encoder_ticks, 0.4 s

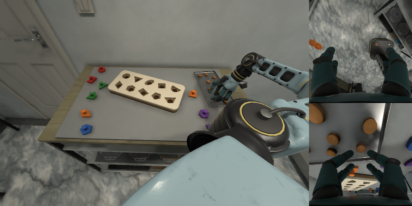R joints 91 128 -105 93 -69 73 4, 213 -599 50, 27 27 -92, -71 70 0, 30, tips 19 -23 131, 19 23 131, -19 23 131, -19 -23 131. L joints 148 86 -127 109 -80 109 -67, 381 421 247, 0 0 -100, 0 -100 0, 112, tips 19 66 131, 19 -66 131, -19 -66 131, -19 66 131. Torso joints 671. Base. Head -43 51. Camera 106 -53 546, 46 -43 -78, -68 -73 0
3086,3500,851,3110,1268,2876,2099,30,19,-23,131,19,23,131,-19,23,131,-19,-23,131,3730,3028,606,3285,1141,3285,1287,112,19,66,131,19,-66,131,-19,-66,131,-19,66,131,671,0,0,2048,1557,2629

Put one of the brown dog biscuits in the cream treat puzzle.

3090,3493,823,3102,1268,2851,2089,19,19,-16,131,19,19,131,-19,19,131,-19,-18,131,3730,3028,606,3285,1142,3285,1288,112,19,66,131,19,-66,131,-19,-66,131,-19,66,131,671,0,0,2048,1557,2629
